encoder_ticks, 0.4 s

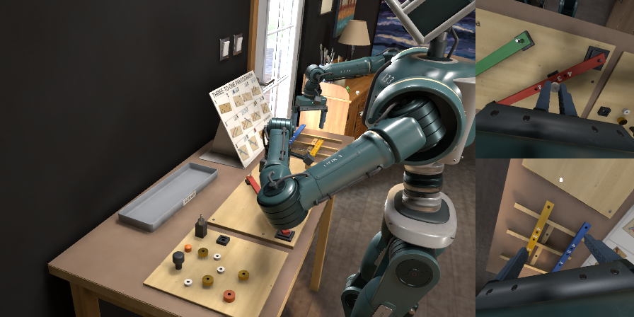R joints 78 80 -89 110 -96 80 -100, 389 -399 104, 1 0 -100, 76 65 0, 110. L joints 53 37 -70 119 63 -100 74, 359 120 65, 0 0 -100, 1 100 0, 16. Torso joints 493. Base. Camera 102 1058 642, 33 -84 -43, -92 -39 4
2935,2957,1032,3296,955,2957,912,110,2654,2470,1250,3402,2760,911,2890,16,493,0,0,2048

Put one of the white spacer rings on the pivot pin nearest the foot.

2935,2957,1032,3296,955,2957,912,110,2643,2469,1241,3392,2745,925,2884,0,493,0,0,2048
